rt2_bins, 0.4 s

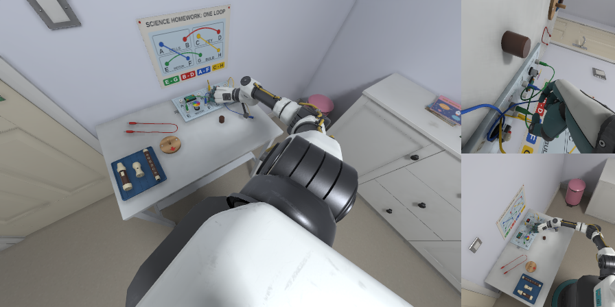R 533 -578 76, 82 -41 -41, 45 89 0, 14, tips 17 27 107, 18 67 107, 6 43 73, -10 41 64, -22 39 59. Base. Head -52 57. Camera 76 -61 639, 26 -43 -87, -78 -62 7

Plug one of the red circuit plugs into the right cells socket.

0 114 142 136 128 128 128 222 128 128 128 128 127 128 128 128 129 128 127 129 128 128 128 128 128 128 128 128
